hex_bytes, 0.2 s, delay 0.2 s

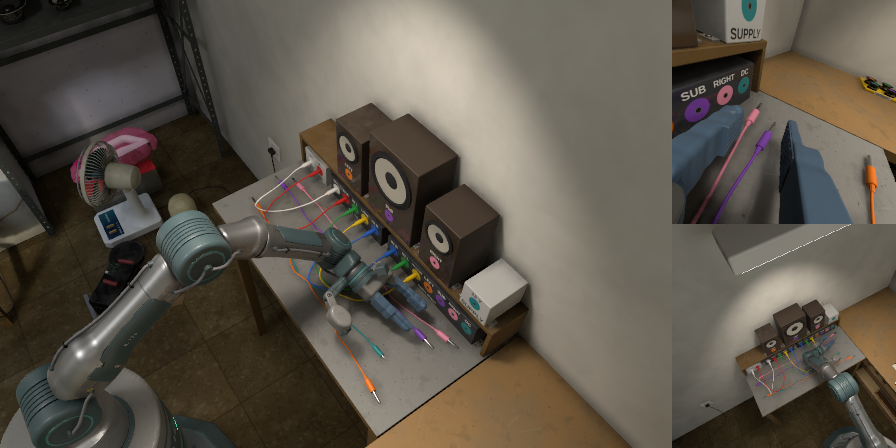R 132 1109 588, 70 37 -60, -65 0 -76, 47. Base. Camera 1167, -2 78 62, 100 3 0

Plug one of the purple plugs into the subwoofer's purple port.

7FE7FB8087F37FD8057AF800800800
